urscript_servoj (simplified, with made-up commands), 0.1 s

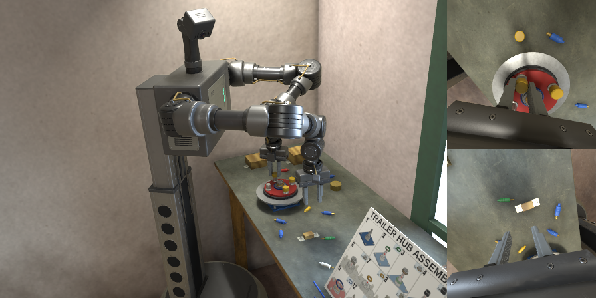R joints 97 17 -116 102 -65 2 58, 499 -141 142, 0 -1 -100, -90 -43 0, 40. L joints 91 6 -118 131 -68 -17 113, 322 96 110, 0 0 -100, 99 -14 0, 24. Torso joints 799. Base. Camera 607 -1437 971, -28 86 -43, 96 27 -9
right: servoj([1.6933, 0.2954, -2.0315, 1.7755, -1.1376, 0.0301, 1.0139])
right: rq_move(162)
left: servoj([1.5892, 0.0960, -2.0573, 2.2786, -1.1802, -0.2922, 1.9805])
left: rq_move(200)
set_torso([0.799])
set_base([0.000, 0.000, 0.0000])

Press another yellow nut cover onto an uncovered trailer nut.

right: servoj([1.6931, 0.2958, -2.0315, 1.7763, -1.1374, 0.0296, 1.0144])
left: servoj([1.5616, 0.0953, -2.0705, 2.2556, -1.1774, -0.3164, 1.9606])
left: rq_move(213)
set_base([0.000, 0.000, 0.0001])
